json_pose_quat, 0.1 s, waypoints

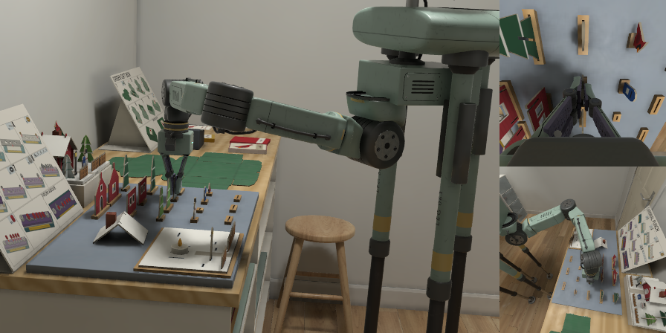R 610 -329 55, 0 0 -100, -93 38 0, 3. Base. Camera 958 1400 516, -30 -93 -22, -96 29 5
{"arm": {"position": [0.610, -0.329, 0.055], "rotation": [0.000, -0.559, 0.829, 0.001], "gripper": 0.003}, "base": [0.000, 0.000, 0.000]}

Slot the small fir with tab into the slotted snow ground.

{"arm": {"position": [0.610, -0.329, 0.070], "rotation": [-0.001, -0.559, 0.829, 0.004], "gripper": 0.000}}
